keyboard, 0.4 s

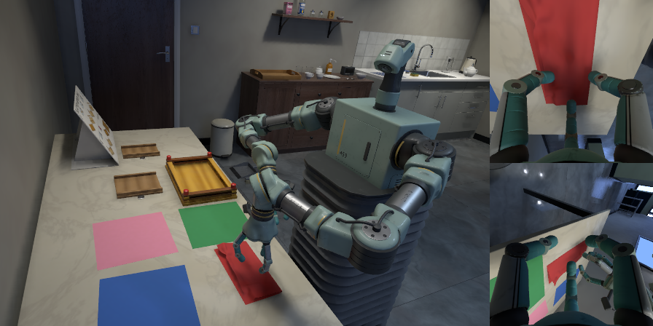R 162 622 907, 20 63 -75, -11 -74 -66, 50, tips 0 -33 147, 29 17 147, -29 17 147. L 90 638 721, 0 100 0, 58 0 81, 60, tips 0 38 147, 33 -19 146, -33 -19 147. Base. Camera 693, 4 43 90, 100 -9 0

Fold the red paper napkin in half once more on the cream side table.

R> d12 f1 w2 k3 q7 j7
